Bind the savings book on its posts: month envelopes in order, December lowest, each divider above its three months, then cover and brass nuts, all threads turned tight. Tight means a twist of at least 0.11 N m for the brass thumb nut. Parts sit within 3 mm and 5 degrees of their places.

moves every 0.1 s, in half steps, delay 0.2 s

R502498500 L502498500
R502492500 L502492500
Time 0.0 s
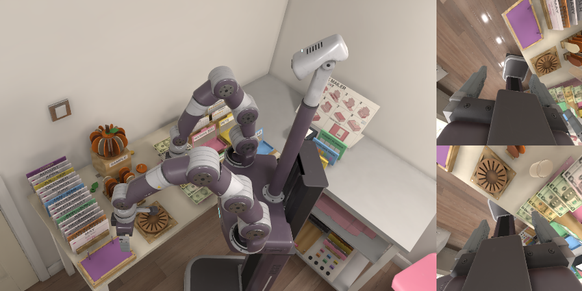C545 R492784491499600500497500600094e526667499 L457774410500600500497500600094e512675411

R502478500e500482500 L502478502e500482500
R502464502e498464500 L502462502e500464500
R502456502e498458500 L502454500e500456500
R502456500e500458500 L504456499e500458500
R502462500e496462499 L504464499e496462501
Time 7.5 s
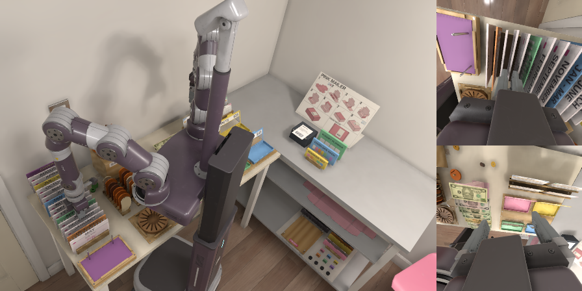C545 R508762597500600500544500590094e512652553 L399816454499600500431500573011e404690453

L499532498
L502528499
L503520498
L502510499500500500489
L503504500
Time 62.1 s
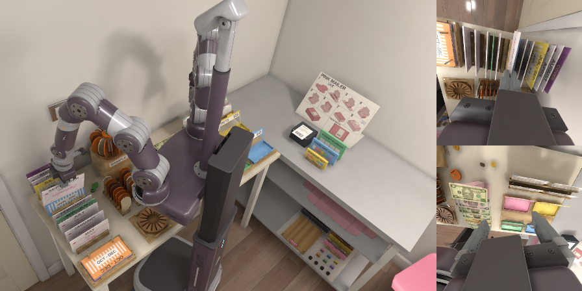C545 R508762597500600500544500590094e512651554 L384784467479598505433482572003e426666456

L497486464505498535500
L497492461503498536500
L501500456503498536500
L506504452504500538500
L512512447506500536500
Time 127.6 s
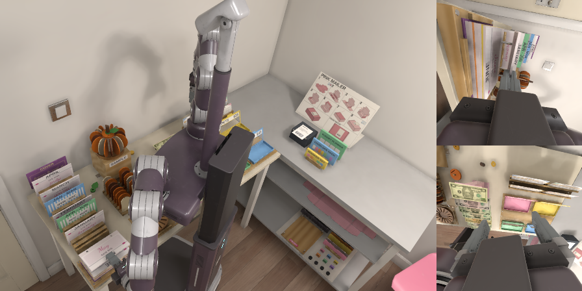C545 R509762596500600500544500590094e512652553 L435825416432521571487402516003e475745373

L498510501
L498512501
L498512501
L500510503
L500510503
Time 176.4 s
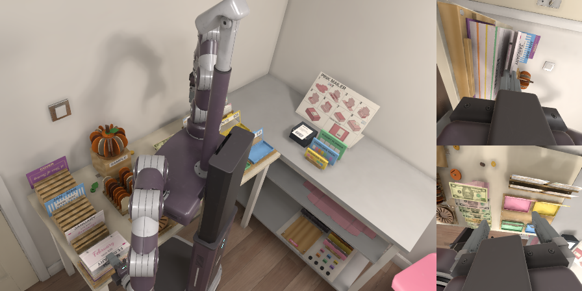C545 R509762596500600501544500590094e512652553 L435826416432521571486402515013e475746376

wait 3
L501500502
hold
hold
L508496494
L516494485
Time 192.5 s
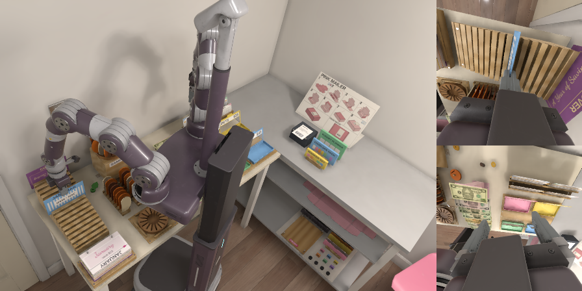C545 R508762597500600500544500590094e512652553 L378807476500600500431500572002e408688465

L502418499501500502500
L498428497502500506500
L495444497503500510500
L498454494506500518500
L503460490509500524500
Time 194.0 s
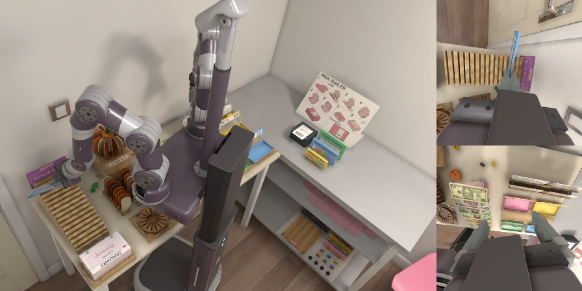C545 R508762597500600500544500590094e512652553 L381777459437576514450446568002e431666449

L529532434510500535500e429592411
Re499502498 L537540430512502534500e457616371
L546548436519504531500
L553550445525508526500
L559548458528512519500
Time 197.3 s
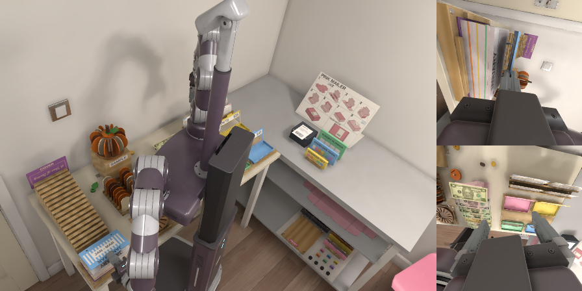C545 R509762596500600501544500590094e512652553 L435822416432521570486402515002e475742373

L498510501500500500510
hold
hold
L500500500
hold
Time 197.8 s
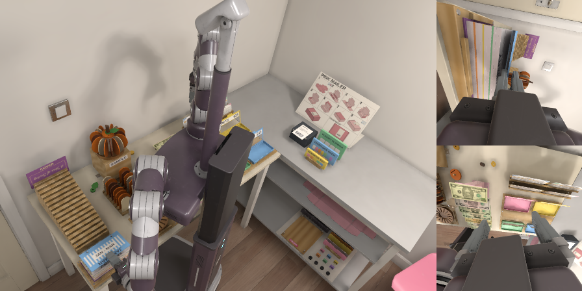C545 R509762596500600501544500590094e512652553 L435825416432521570486402515012e475744373

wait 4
L500498503
hold
hold
L508498494
L516496485
L519492479
L518488484
L500474503499500498500
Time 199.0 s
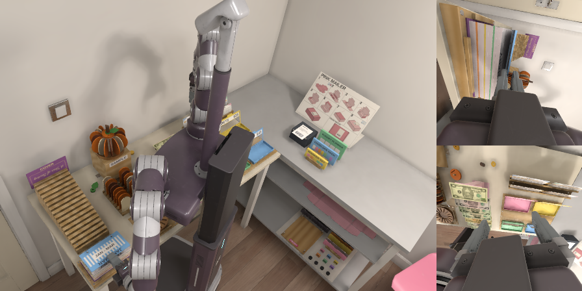C545 R509762596500600501544500590094e512652553 L437824414432521570486402515012e478743373

L474456525494498499500
L444434545488492502500
L420418551481486505500
L404416543472482507500
L398420532468476508500
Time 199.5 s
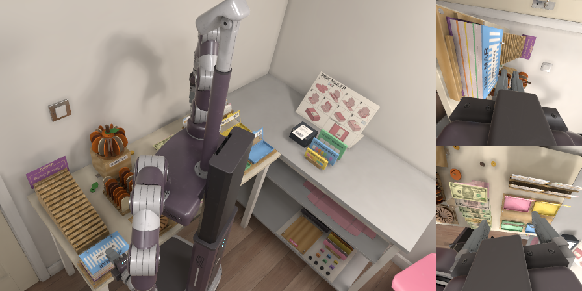C545 R509762596500600501544499590094e512652553 L430812419429525565486403521012e470727373

L403430523462474507500
L410440515460474504500
L414448514459476499500
L418454522459478494500
L421462542464482483500
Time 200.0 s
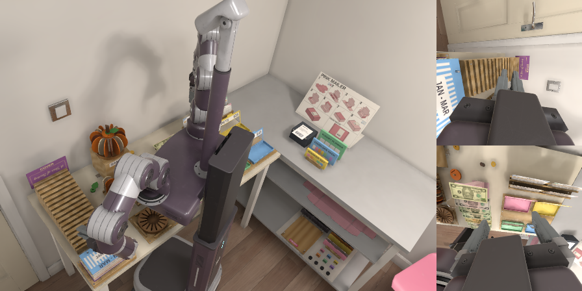C545 R508762596500600501544499590094e512652553 L404793426416540538482415549012e442702389

L424468562470486475500
L430474589479492471500
L439484610487498464500
L447494621495502458500
L453504624498502456500
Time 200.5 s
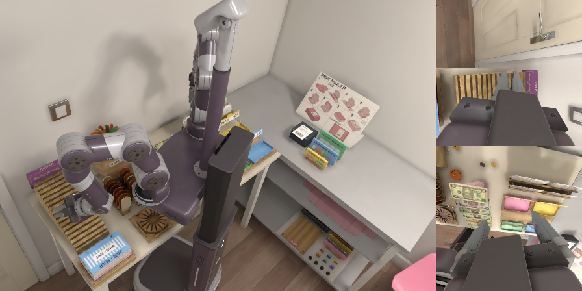C545 R508762597500600501544499590094e512652553 L383785443425565514459438567012e422677437

L457512620500502454500
L462518617498504453500
L466520599496504457500
L468518579495502461500
Re500502500 L466518573493502462500e456536548
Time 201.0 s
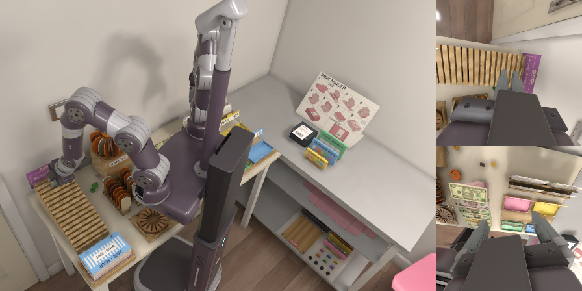C545 R508762597500600501544500590094e512652553 L371788476459590513439462569012e420673462

L454518580489502460500
L442518579486502460500
L446510561489502470500
L459504538494500482500
L478500515497500492500
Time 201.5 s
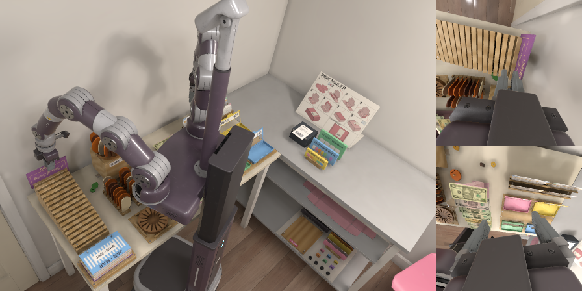C545 R508762597500600500544500590094e512652553 L358793498494600502431494573012e407691475

hold
hold
hold
hold
hold
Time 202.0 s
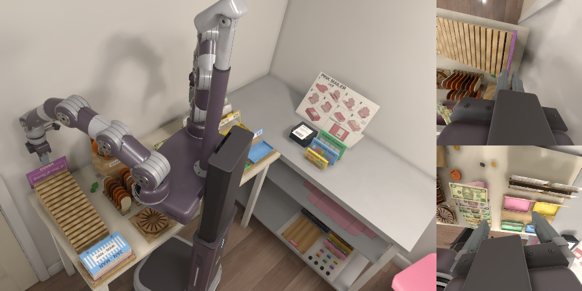C545 R509762597500600500544500590094e512652553 L354793502500600500431500573012e405696476

L502500496
hold
L502498496
hold
hold
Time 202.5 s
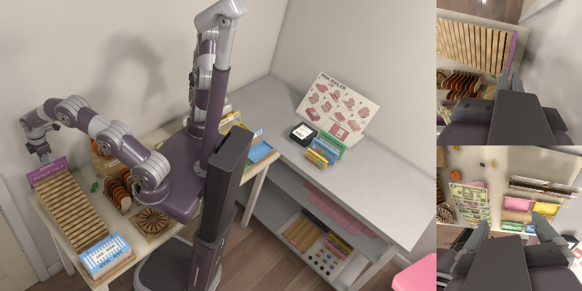C545 R508762597500600500544500590094e512652553 L354793501500600500431500573012e405696476

L502502499
L500516497
L500530497
L502534496
L502528496
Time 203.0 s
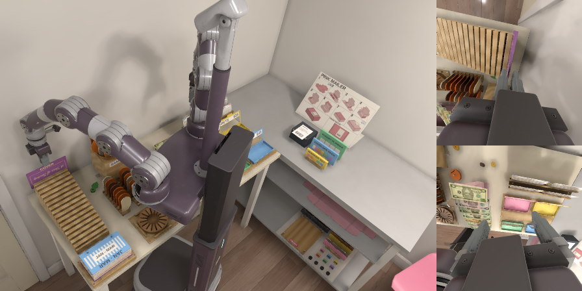C545 R508762597500600500544500590094e512652553 L354797501500600500431500573012e404698476

L500518497
L502510499500500500488
L502506499
hold
hold
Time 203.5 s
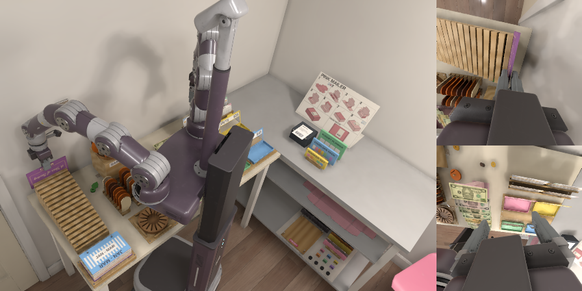C545 R508762597500600500544500590094e512652553 L354802501500600500431500573003e403702477

hold
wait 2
L502484499
L503464498
L505440496502500503500
L505426493507500505500
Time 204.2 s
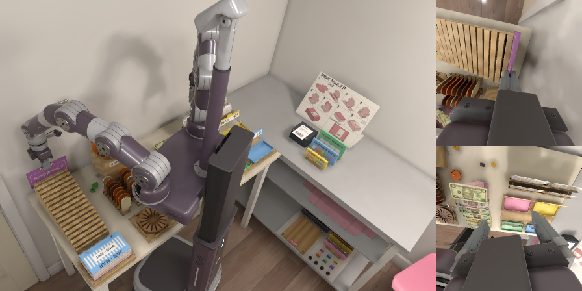C545 R508762597500600500544500590094e512652553 L354800501500600500431500573003e404699476

L508416491509500508500
L511416489513500513500
L510428484514500517500
L512446480512500521500
L518460468507498525500
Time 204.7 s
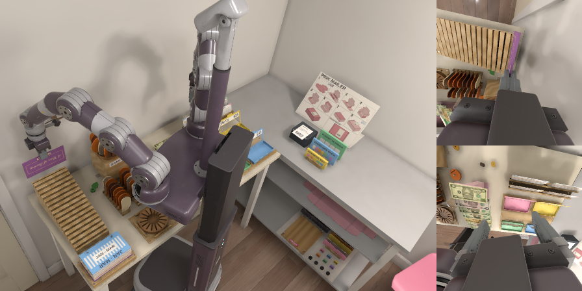C545 R508762597500600500544500590094e512652553 L355780499490599509432487572003e413679470

L525466455505498529500
L533470446506498533500
L540474438506498536500
L542484434506498536500
L542494434507498535500
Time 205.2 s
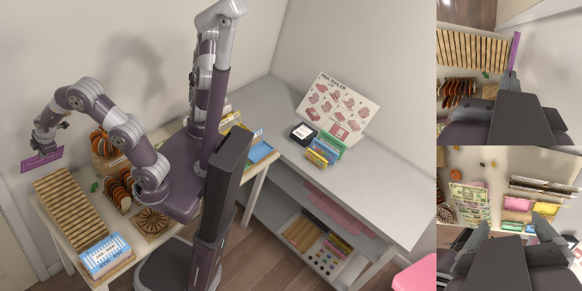C545 R508762597500600500544500590094e512652553 L362770488463592516438463569003e427663461

L541504429509498537500
L540512428509498537500
L540522422506498536500
L544530420507498535500
L547538417509500534500
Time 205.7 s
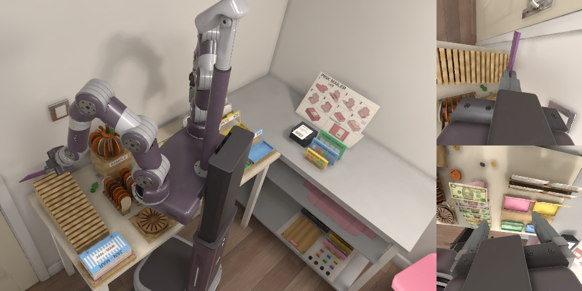C545 R508762597500600500544500590094e512652553 L374771469434572521454439565003e430664451

L548546419509500531500
L550552425513502526500
L555554431516504523500
L563556438522506518500
L569558448527510512500
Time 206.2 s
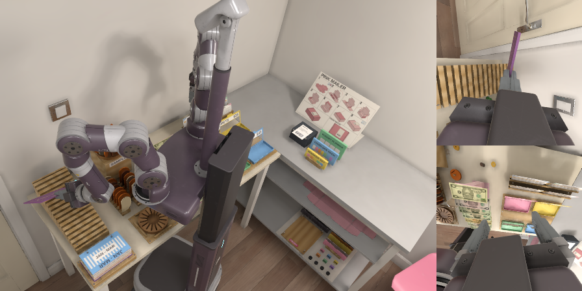C545 R508762597500600500544500590094e512652553 L387783448417549528474423558003e419692420

L575556459529516508500
L578556466530518502500
L582556468530520496500
L584558467529522492500
L581560461525522490500
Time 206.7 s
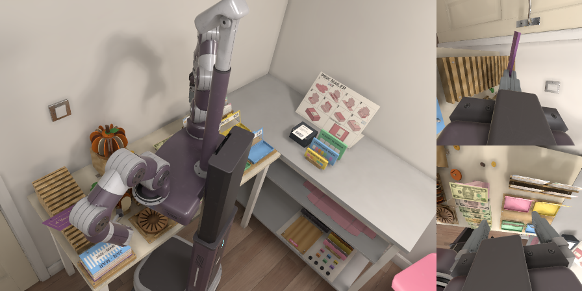C545 R508762596500600500544500590094e512652553 L407798436418530549488408537003e448719383

L579560455523520490500
L575560446517516492500
L567558439512512493500
L551548445508508494500
L532534457
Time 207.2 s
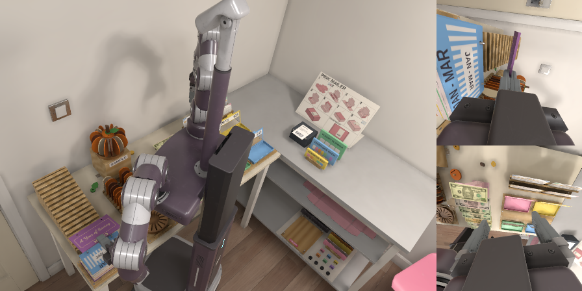C545 R509762596500600500544500590094e512652553 L427812425429521567488402518003e468733374

L514518476
hold
L496500498
hold
hold
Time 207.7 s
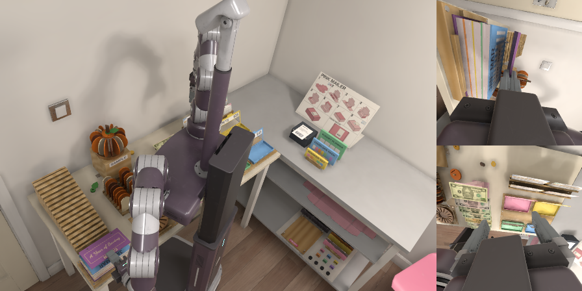C545 R509762596500600501544500590094e512652553 L435820416432521570486402515003e475740372

hold
hold
L498498501
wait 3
L498502501
L498506501
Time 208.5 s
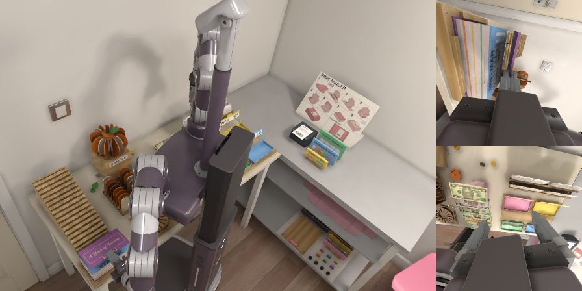C545 R509762596500600501544500590094e512652553 L435820416432521570486402516003e475739372

L498508501
L500510503
L500510503
L500510500
L498510501
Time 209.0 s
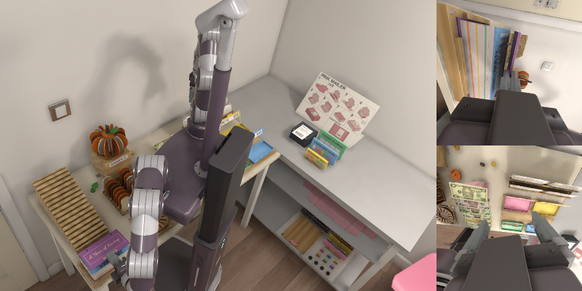C545 R509762596500600501544500590094e512652553 L435822416432521570486402516003e475742373

L498508501
L500504500
hold
hold
hold
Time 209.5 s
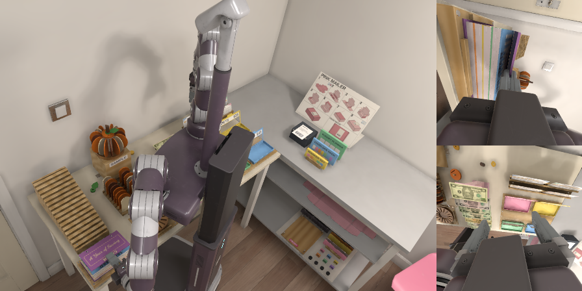C545 R509762596500600501544500590094e512652553 L435824416432521570486402516003e475744373

hold
hold
L500498503
hold
hold
L498500501500500500510
L498500501500500500509
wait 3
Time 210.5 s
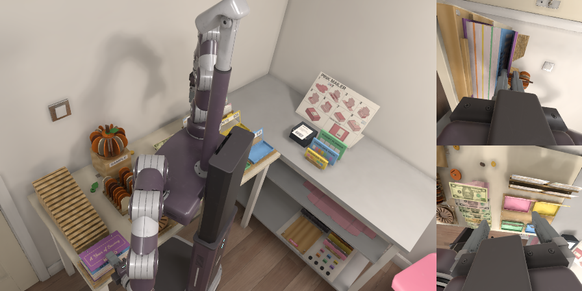C545 R509762596500600501544500590094e512652553 L435824416432521570486402516012e475744373

hold
L508496494
L516494485
L521494478
L519490482
L499472498497498500500
L473452514493494501500
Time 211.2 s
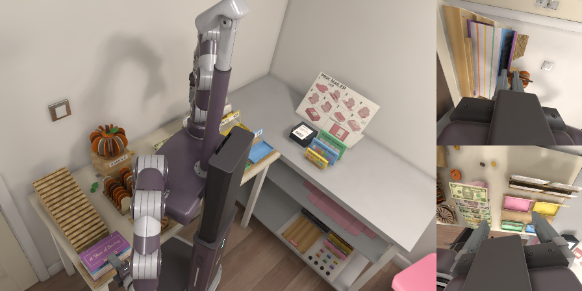C545 R509762596500600501544500590094e512652553 L438823413432521570486402516012e479742373

L443432512482486506500
L424422501472478510500
L423428487466474512500
L432440472463474511500
L441448460462474510500
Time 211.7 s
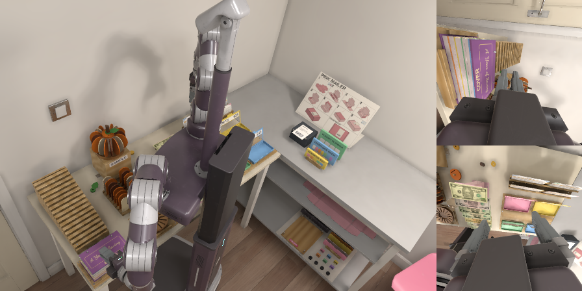C545 R509762596500600501544499590094e512652553 L426808413423528557487405530012e470721373

L447454453462472507500
L455460449461472505500
L461464447461474503500
L470466442460474498500
L476466440459474494500
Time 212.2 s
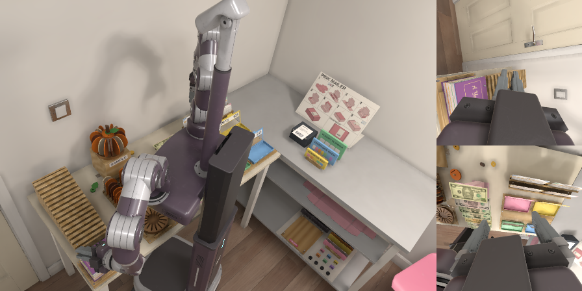C545 R509762596500600501544499590094e512652553 L411795402411538524482421558012e462704380

L483468440460476491500
L491470441462476487500
L498472440464476483500
L507472444465478479500
L513472446467478475500
